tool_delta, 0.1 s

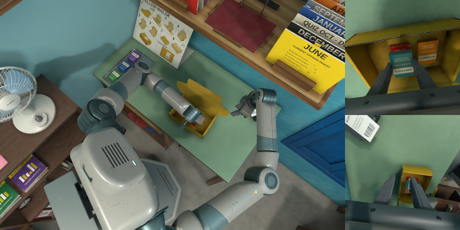R 337 1114 437, -21 97 15, -57 0 -82, 40. L 146 1308 473, 19 94 29, -82 -1 57, 54. Base. Camera 1369, 0 94 35, 100 0 0

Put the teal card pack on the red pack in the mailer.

R500500500 L508500519500500500490 B500500500
